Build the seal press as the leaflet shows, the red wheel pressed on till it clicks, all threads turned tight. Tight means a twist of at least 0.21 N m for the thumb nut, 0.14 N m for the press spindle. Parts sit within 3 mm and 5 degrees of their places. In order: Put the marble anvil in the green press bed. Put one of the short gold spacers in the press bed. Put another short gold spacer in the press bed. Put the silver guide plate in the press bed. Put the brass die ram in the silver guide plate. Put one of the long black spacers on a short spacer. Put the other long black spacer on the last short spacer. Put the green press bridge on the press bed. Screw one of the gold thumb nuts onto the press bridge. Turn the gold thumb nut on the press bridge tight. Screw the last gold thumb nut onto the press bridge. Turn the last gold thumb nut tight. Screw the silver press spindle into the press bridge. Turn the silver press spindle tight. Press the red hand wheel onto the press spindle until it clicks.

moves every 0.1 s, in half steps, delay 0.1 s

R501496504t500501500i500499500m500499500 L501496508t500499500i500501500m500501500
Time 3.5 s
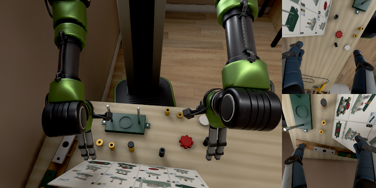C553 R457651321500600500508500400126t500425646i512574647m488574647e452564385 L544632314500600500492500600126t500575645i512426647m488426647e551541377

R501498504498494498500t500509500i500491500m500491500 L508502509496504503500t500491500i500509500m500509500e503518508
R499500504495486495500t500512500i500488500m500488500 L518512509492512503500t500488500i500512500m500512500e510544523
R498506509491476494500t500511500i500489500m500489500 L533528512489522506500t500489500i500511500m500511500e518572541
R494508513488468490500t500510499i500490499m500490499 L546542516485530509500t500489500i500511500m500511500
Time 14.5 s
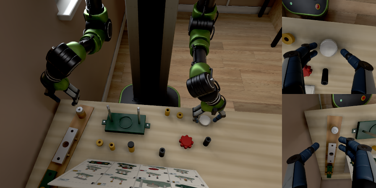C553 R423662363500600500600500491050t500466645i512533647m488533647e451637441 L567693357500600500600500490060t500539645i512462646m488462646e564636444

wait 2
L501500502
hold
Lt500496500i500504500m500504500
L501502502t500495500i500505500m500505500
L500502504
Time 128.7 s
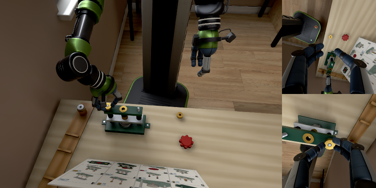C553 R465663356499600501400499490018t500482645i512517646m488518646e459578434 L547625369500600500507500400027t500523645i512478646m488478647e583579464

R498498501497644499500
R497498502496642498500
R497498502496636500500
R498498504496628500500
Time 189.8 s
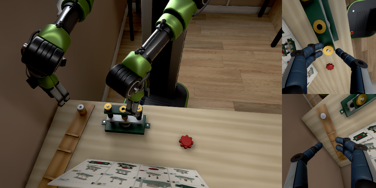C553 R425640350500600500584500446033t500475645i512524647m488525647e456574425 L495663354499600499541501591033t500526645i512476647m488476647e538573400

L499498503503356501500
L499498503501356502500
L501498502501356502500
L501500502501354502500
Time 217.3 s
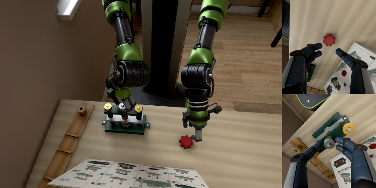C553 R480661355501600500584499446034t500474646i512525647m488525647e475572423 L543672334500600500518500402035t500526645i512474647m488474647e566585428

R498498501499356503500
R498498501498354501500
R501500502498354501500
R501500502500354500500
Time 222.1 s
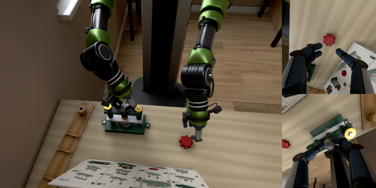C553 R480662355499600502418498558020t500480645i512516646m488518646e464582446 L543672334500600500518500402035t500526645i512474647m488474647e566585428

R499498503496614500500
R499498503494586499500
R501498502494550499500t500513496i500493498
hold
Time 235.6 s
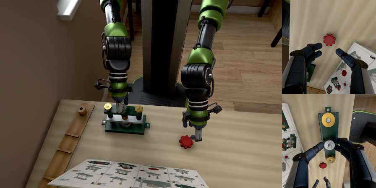C553 R480662355500600500508500600023t500480646i512518647m488520647e466584455 L543672334500600500518500402035t500526645i512474647m488474647e566585428

R499500503500594500500t500508496i500493497m500491497
R499500503500616500500i500494498
R498498501500630500500t500508497m500493498
R498498501498640501500t500509497
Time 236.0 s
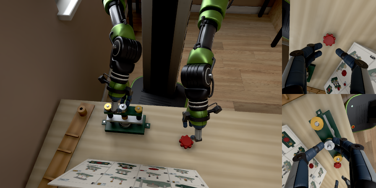C553 R479663355501600501554499584020t500480645i512516646m488518646e468583450 L543672334500600500518500402035t500526645i512474647m488474647e566585428

R498498501499642503500t500508498
R499498503499644503500t500509497i500494498m500491497
R498498501501644502500t500510497i500493498m500490497
R498498501500644500500t500511496i500492498m500489497
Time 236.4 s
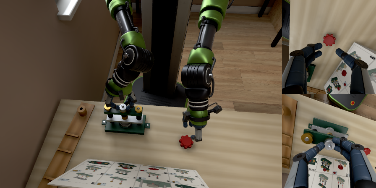C553 R479663355500600499599500517020t500481645i512517646m488519646e473579437 L544672334500600500518500402035t500526645i512474647m488474647e566585428

R498498501502642499500
R499498503502642499500
R498498501502642499500
R499498503502644499500
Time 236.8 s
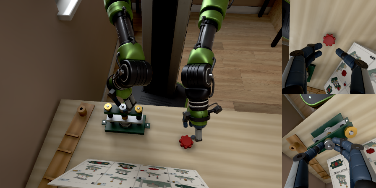C553 R480663356500600499578500438020t500481645i512517646m488519647e475571422 L544672334500600500518500402035t500526645i512474647m488474647e566585428

R499498503502644499500
R498498504502644499500
R497498502499644498500
R498498504499644498500
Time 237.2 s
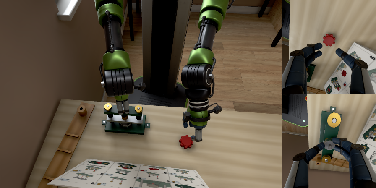C553 R480663355499600500505500400020t500481645i512517646m488518647e471567414 L544672334500600500518500402035t500526645i512474647m488474647e566585428

R498498504499644498500
R498498504501644497500
R498500504498646497500
R498500504498646497500
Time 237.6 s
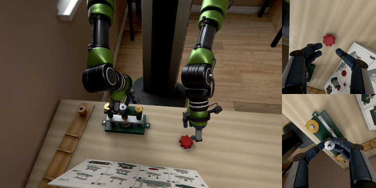C553 R480663355498600500429499429020t500481645i512516646m488518647e465572422 L544672334500600500518500402035t500526645i512474647m488474647e566585428

R499498503498646497500
R498498504498644497500
R499498503498644497500
R499498503497642499500
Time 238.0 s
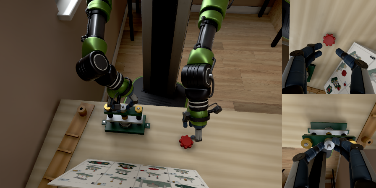C553 R480663355499600501400499507020t500480645i512516646m488518647e463579438 L543672334500600500518500402035t500526645i512474647m488474647e566585428

R499498503497638499500
R500498504497630499500
R499498503494616499500
R501498502494590499500
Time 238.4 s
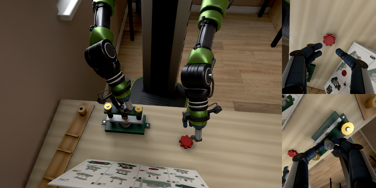C553 R480663355499600503436498577020t500480645i512515646m488517647e464583450 L543672334500600500518500402035t500526645i512474647m488474647e566585428

R501498502494554499500
hold
hold
hold
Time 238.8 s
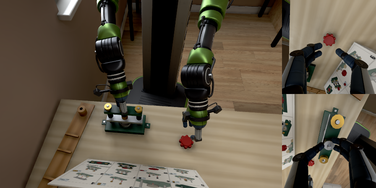C553 R480663355500600501472499596020t500480645i512515646m488517647e465584454 L543672334500600500518500402035t500526645i512474647m488474647e566585428

hold
R503498501498496501500t500507498i500497499m500495498
R503498501498490501500t500501500i500499500m500499500
R503496501500470500500t500499500i500501500m500501500
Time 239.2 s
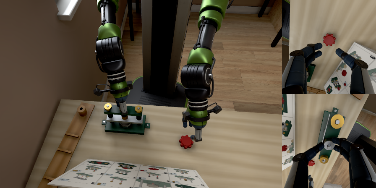C553 R480663355500600500471500596020t500480645i512516646m488518647e465584454 L543672334500600500518500402035t500526645i512474647m488474647e566585428

R501496502499446498500t500497500i500502500m500502500
R501496502499416498500t500496500i500503500m500504500
R501496502499392498500t500495500i500507500m500507500
R501496502500374500500t500495500
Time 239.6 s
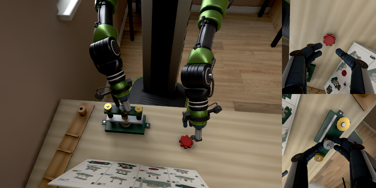C553 R480663355500600501441499580027t500476645i512519647m488521647e465584453 L543672334500600500518500402035t500526645i512474647m488474647e566585428

R501496502499364498500t500499500i500505500m500503500
R501498502499358498500
R501498502499356498500
R501498502500354500500
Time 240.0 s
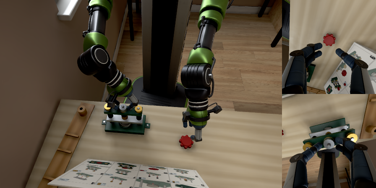C553 R480663355499600500401499513034t500474645i512524647m488525647e463581442 L543672334500600500518500402035t500526645i512474647m488474647e566585428

R499496503502354499500
R499496503503354501500
R498496504503354501500
R498498504501356502500
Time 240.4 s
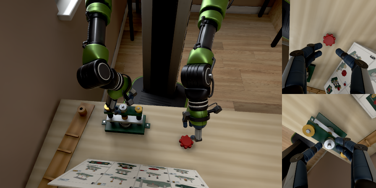C553 R480663355500600499426500433034t500474645i512525647m488525647e464574426 L543672334500600500518500402035t500526645i512474647m488474647e566585428

R498498504501356502500
R498498504501356502500
R499496503501354502500
R499498503501354502500
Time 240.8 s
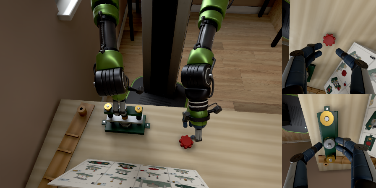C553 R479663355500600499502499400034t500474645i512525647m488525647e470568415 L543672334500600500518500402035t500526645i512474647m488474647e566585428

R499496503501354502500
R499498503501356502500
R498498504500356500500
R498498501500354500500
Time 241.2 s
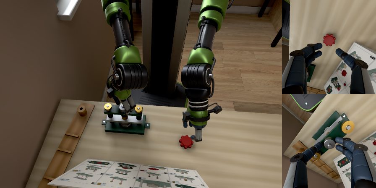C553 R480662355500600500577500437034t500474645i512525647m488525647e475570420 L543672334500600500518500402035t500526645i512474647m488474647e566585428

R497498502498354501500
R498498501498354501500
R498500501498356501500
R501500502498356501500
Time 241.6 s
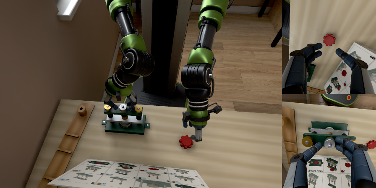C553 R479662355501600500598499518034t500474645i512525647m488525647e474578435 L543672334500600500518500402035t500526645i512474647m488474647e566585428

R501500502498356501500
R499500503497362499500
R501500502497370499500
R500500500497388499500
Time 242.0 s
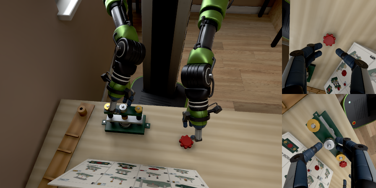C553 R480663355500600501552499585034t500474645i512525647m488525647e469583449 L543672334500600500518500402035t500526645i512474647m488474647e566585428

R499500498497406499500
R499500498497436499500
R498500501497466499500
hold
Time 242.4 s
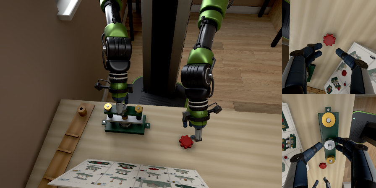C553 R480663355500600500503500600034t500474645i512525647m488525647e466584454 L543672334500600500518500402035t500526645i512474647m488474647e566585428

hold
hold
R501498502500502500500t500501500i500498500m500498500
R501498502502504499500t500504500i500495500m500494500
Ri500495500
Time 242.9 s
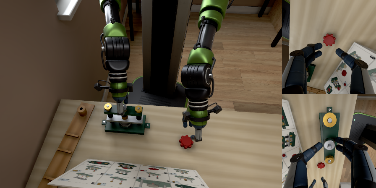C553 R480663355500600500500500600033t500474645i512524647m488525647e466584455 L543672334500600500518500402035t500526645i512474647m488474647e566585428

R498498501500504500500t500504501i500495500m500494500
R498500501500506500500t500504501i500495500m500494500
R499498503500512500500t500505500i500495500m500499500
R501498502500526500500t500506500i500498500
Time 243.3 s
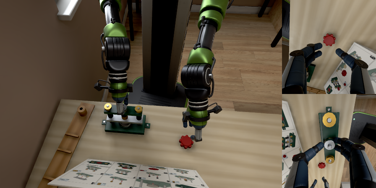C553 R480663355500600500503500600024t500479646i512519647m488519647e466584454 L543672334500600500518500402035t500526645i512474647m488474647e566585428

R499500503500542500500t500511496i500492497m500490496
R499500503500570500500t500519491i500486494m500482493
R499500503500596500500t500521490i500484493m500480493
R499500503500618500500t500522490i500483494m500481493
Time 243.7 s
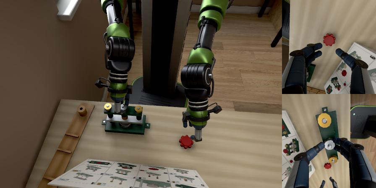C553 R480663355501600501525499597020t500481646i512517646m488518647e467584453 L543672334500600500518500402035t500526645i512474647m488474647e566585428

R499498503498630501500t500524489i500482493m500479492
R499498503499636503500t500527487i500480492m500477491
R499498503499638503500t500528485i500479490m500476489
R499498503501626502500t500528486i500479491m500476490
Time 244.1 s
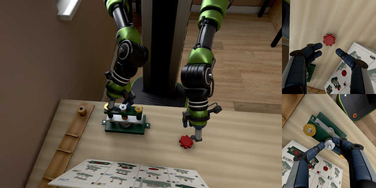C553 R479663355501600500583499556018t500482645i512516646m488518647e471581444 L543672334500600500518500402035t500526645i512474647m488474647e566585428

R499498503501610502500t500526487i500480492m500477491
R498498501500588500500t500528486i500479491m500475490
R498498501500572500500
R498498501500560500500
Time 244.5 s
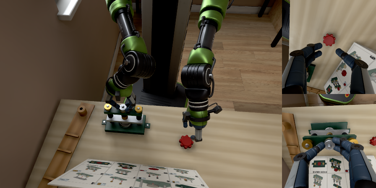C553 R479663355500600500600500491018t500482645i512516646m488518647e474576432 L543672334500600500518500402035t500526645i512474647m488474647e566585428

R498498501500554500500
R498498501500552500500
R497498502500552500500
R498498501500552500500
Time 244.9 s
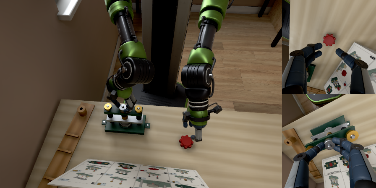C553 R480663355500600499591500458018t500482645i512516646m488518647e475573425 L544672334500600500518500402035t500526645i512474647m488474647e566585428

R498498501502554499500
R499498503502554499500
R498498504500554500500
R498498504500552500500
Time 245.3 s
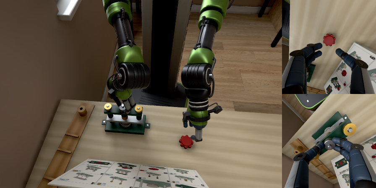C553 R480663355499600500573500432018t500482645i512516646m488518647e475570420 L544672334500600500518500402035t500526645i512474647m488474647e566585428

R498498504500552500500
R497498502499546498500
R497498502499536498500
R497498502501526497500
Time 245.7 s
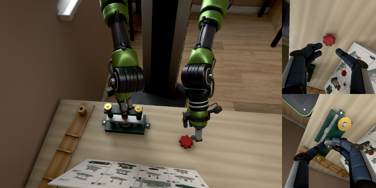C553 R480663356499600500550500414018t500482645i512516646m488518647e474568416 L544672334500600500518500402035t500526645i512474647m488474647e566585428

R498498504500490500500
hold
hold
hold
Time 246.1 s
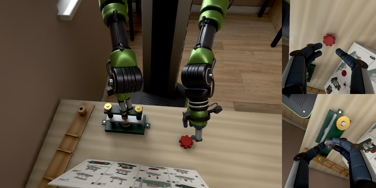C553 R480663356499600500549500413018t500482645i512516646m488518647e474568416 L544672334500600500518500402035t500526645i512474647m488474647e566585428

hold
R498498504500500500500
hold
Rt500527486i500478490m500474488
hold
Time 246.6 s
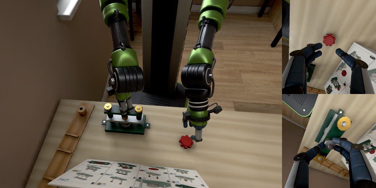C553 R480663356498600499550500413018t500482645i512516646m488518647e474568417 L544672334500600500518500402035t500526645i512474647m488474647e566585428

Rt500517493i500486495m500484494 L499508503t500507500i500493500m500493500
R498498504501496497500t500503499i500498499m500497499 L499532503t500515500i500485500m500485500
R497498502502488496500t500499500i500501500m500501500 L499560503
R497498502502470496500t500498500i500502500m500502500 L499580503m500491500
R498498501501452497500t500496500i500503500m500503500 L501580502
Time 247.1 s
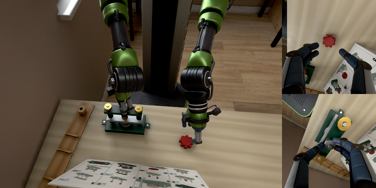C553 R480663356499600500552500415021t500481645i512518647m488520647e474568417 L544677334500600500518500402057t500538645i512464647m488463647e565584426

R499498503499438498500t500494500i500505500m500506500 L501562502
R499496503499428498500t500494500i500505499m500506499 L499538503
R499494503500424500500t500496500m500503499
R498486504500432500500i500502500
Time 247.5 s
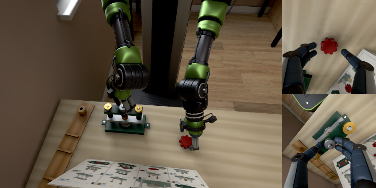C553 R479663356500600500577500436031t500476645i512523647m488525647e475571421 L544689334500600500518500402064t500541645i512460647m488460647e563583419

R498462504498456501500
R486446516498484501500
R459450543498506501500
R429468574500516500500
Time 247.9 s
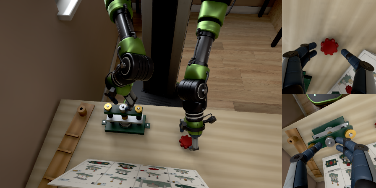C553 R479658356500600500592500462035t500474645i512525646m488525646e474575429 L544689334500600500518500402064t500541645i512460647m488460647e563583418

R412486595500522500500
R406496601500522500500 L499498503
R407502603500524500500
R406502601500522500500
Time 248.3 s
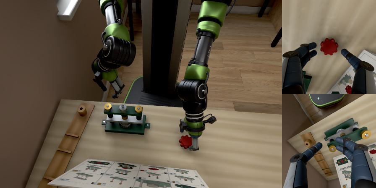C553 R466654369500600500588500452035t500474645i512525646m488525646e467582445 L544689334500600500518500402064t500541645i512460647m488460647e563583418

R408502600500522500500
R408502600501522502500
R408504600501524502500
R408504600501524502500
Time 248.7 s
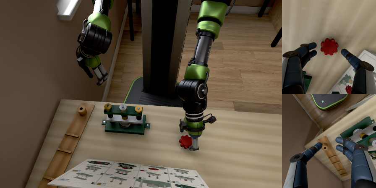C553 R449654386501600500581499441035t500474645i512525646m488525646e463585461 L544689334500600500518500402064t500541645i512460647m488460647e563583418

R409502599501522502500
R417502592501520502500
R432502575501516502500
R452502555501512502500
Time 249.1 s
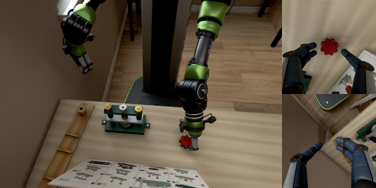C553 R433655403501600500572500431035t500474645i512525646m488525646e464585474 L544689334500600500518500402064t500541645i512460647m488460647e563583418

R475500531
hold
hold
hold
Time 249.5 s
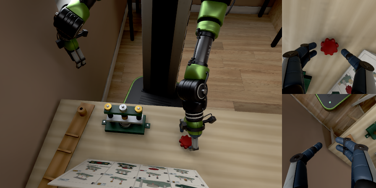C553 R427655409500600500568500427035t500474645i512525646m488525646e466585477 L544689334500600500518500402064t500541645i512460647m488460647e563583418

hold
hold
L499512503
L497524502
L497530502
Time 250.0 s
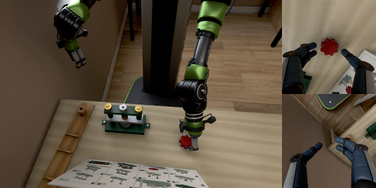C553 R427655410500600501568500427035t500474645i512525646m488525646e466585477 L544690334500600500518500402064t500541645i512460647m488460647e563583417

L497526499
L501518502
hold
hold
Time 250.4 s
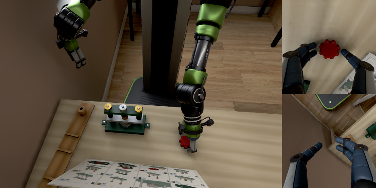C553 R427655409500600501568500427035t500474645i512525646m488525646e466585477 L543695334500600500518500402064t500541645i512460647m488460647e561582413

hold
Lt500496501i500504500m500504500
L501500502t500495501i500505500m500505500
Lt500495500i500505500m500505500
